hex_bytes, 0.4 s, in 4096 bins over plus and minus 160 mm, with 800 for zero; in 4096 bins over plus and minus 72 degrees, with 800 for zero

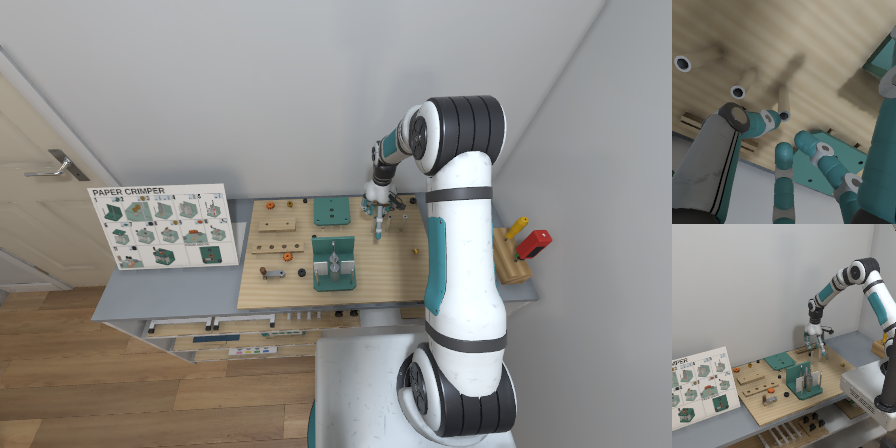R 141 765 619, -1 100 0, -94 0 34, 21, tips 0 -19 147, 113 -36 129, 11 15 147, -11 15 147, -113 -37 129. Base. Camera 905, 0 81 59, 100 0 0

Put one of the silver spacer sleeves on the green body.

8077F69B08037F6728D2D800800800800800800800800800800800800800800800800800800
